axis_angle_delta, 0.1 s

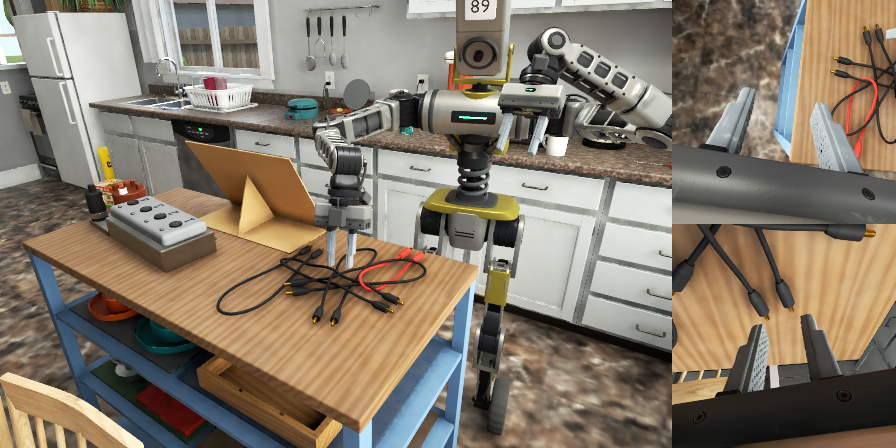R 635 -168 1019, 32 5 -95, -8 100 3, 30. L 459 137 1247, 54 -13 -83, -24 -97 -1, 50. Base. Camera 1364 180 1471, -82 -40 -41, -42 91 -3

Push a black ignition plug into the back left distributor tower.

right position: 1.1 0.3 -3.0; rotation: -0.06 -0.71 0.70 8.5
left rotation: -0.43 -0.80 -0.42 0.2
